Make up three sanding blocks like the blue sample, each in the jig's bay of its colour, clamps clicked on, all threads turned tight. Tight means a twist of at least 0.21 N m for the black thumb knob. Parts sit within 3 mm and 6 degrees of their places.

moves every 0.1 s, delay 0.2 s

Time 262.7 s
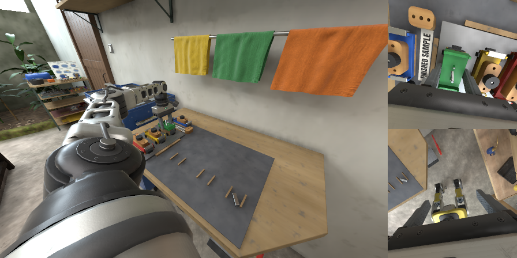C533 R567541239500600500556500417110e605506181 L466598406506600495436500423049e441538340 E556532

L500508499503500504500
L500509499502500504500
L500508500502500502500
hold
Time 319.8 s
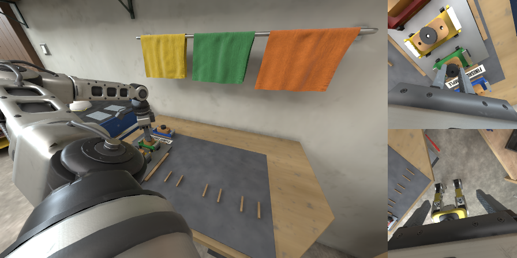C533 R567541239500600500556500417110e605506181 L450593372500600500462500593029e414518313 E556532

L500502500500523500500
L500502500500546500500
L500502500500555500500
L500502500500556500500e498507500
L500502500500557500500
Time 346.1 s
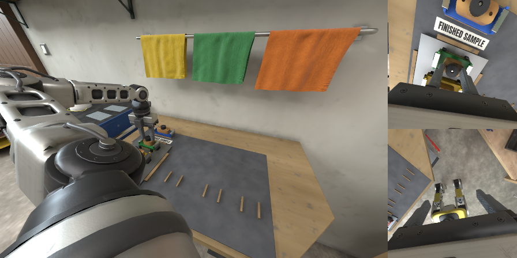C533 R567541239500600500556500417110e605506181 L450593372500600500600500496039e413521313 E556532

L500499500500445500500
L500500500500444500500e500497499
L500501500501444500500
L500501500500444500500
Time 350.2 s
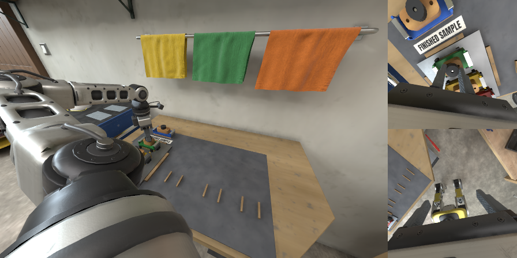C533 R567541239500600500556500417110e605506181 L450593372500600500541500409029e412523313 E556532

L501500500500545500500
L501500500500553500500
L500500500500555500500e499506500
L499500500500555500500
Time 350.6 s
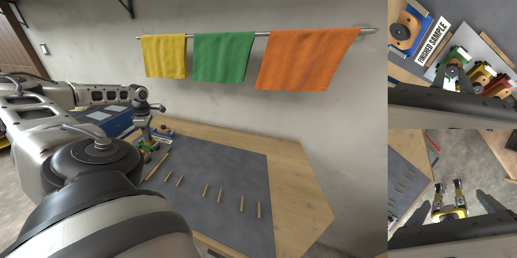C533 R567541239500600500556500417110e605506181 L450593372500600500486500401029e412524312 E556532

L500500500500500500500
hold
hold
hold
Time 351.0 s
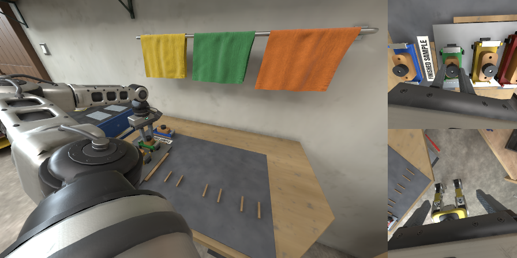C533 R567541239500600500556500417110e605506181 L450593372500600500449500414030e412525312 E556532

hold
L500500500500502500500
L500500500500512500500
L500500500500522500500
L500500500500518500500
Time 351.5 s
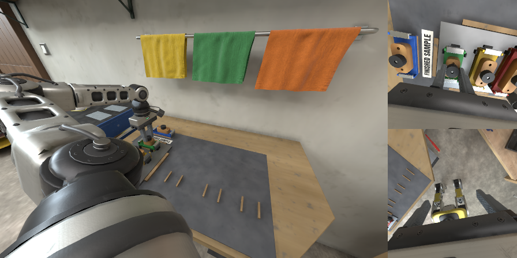C533 R567541239500600500556500417110e605506181 L450593372500600500454500411029e412524312 E556532

hold
hold
L500500500500515500500
L500500500500527500500
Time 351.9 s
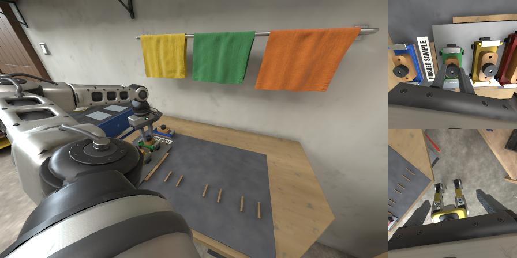C533 R567541239500600500556500417110e605506181 L450593372500600500438500421029e412525312 E556532

L500500500500520500500
L500500500500508500500
hold
hold
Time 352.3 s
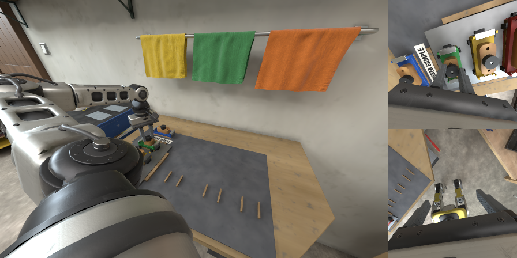C533 R567541239500600500556500417110e605506181 L450593372500600500420500439029e412525312 E556532

L500500500500501500490
hold
L500500500500504500500
L500500500500520500500
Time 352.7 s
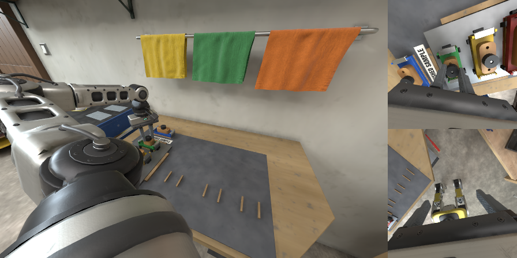C533 R567541239500600500556500417110e605506181 L450593372500600500420500440028e412525312 E556532

L500500500500535500500e499505500
L501500500500527500500
L501500500500512500500
hold
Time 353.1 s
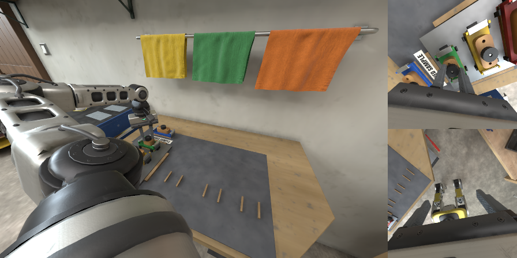C533 R567541239500600500556500417110e605506181 L450593372500600500406500466029e412526312 E556532

hold
hold
L500500501500501499511
hold
L500500500500501500500
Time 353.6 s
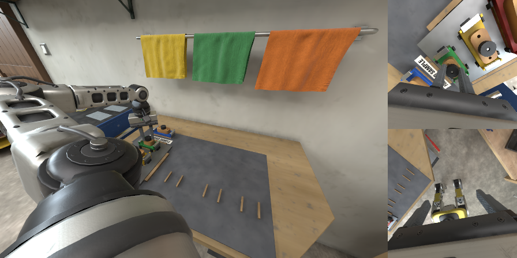C533 R567541239500600500556500417110e605506181 L450593372500600500404500471029e412526312 E556532

hold
L500496500
L500489500
L498485497500498500500
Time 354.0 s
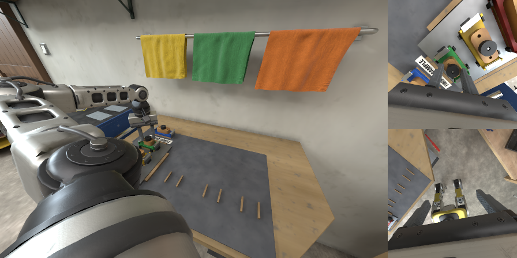C533 R567541239500600500556500417110e605506181 L450593372500600500404500472040e412526312 E556532

L497485493500495500500
L494488487500491500500
L491492479500487500500
L488497474500484500500
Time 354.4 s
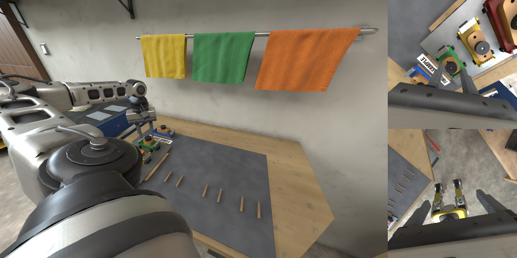C533 R567541239500600500556500417110e605506181 L450588371500600500405500468040e411525310 E556532

L487501472500482500500
L488503474500483500500
L490504478499486500500
L493504484499490500500
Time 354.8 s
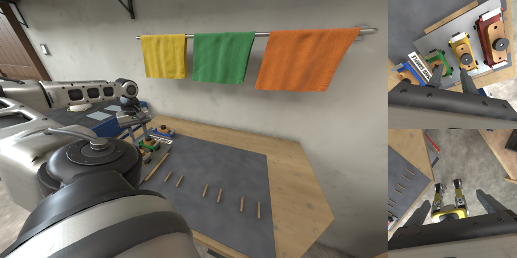C533 R567541239500600500556500417110e605506181 L445586361500600501415500448040e406522300 E556532

L496504491500494500500
L498503496500497500500
hold
L500500500
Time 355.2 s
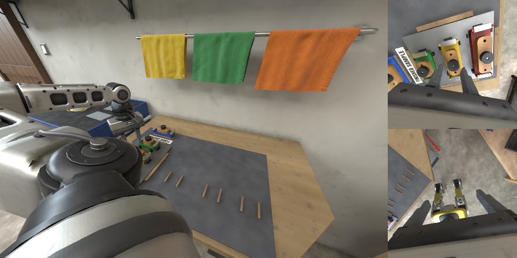C533 R567541239500600500556500417110e605506181 L442588353500600500424500434040e404521293 E556532

hold
hold
L501504500
L501508499
L501511499
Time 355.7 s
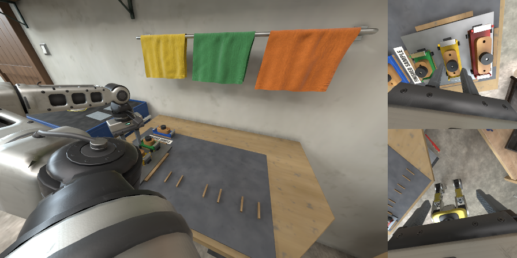C533 R567541239500600500556500417110e605506181 L441589353500600500425500434040e404521292 E556532

L500511500
L500508501e499505501
L500504500
L500502500
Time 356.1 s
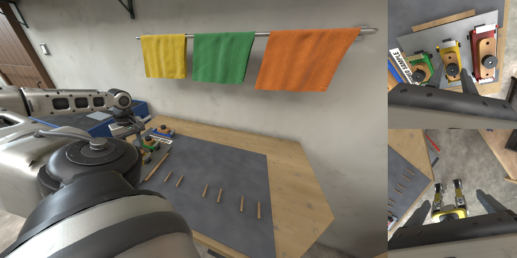C533 R567541239500600500556500417110e605506181 L442593353500600500425500434040e404522293 E556532

hold
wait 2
L500500500500500500460
hold
hold
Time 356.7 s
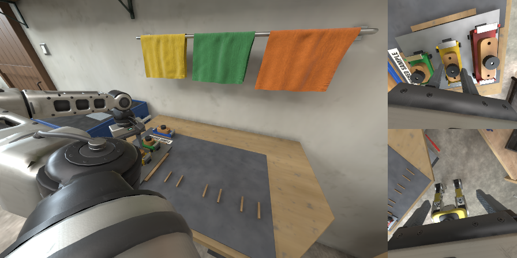C533 R567541239500600500556500417110e605506181 L442594353500600500425500434040e404522293 E556532

hold
L500500500500510500500
L500500500500529500500
L500500500500543500500
